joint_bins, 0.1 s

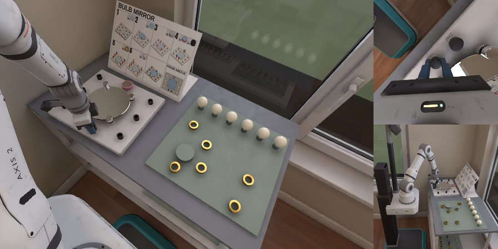R joints -51 39 116 -1 25 87, 358 368 44, 0 0 -100, 58 81 0, 27. Torso joints 480. Base. Camera 205 -106 671, 50 26 -82, 56 -82 8

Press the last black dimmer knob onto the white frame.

128 127 128 128 129 128 0 128 128 128 128
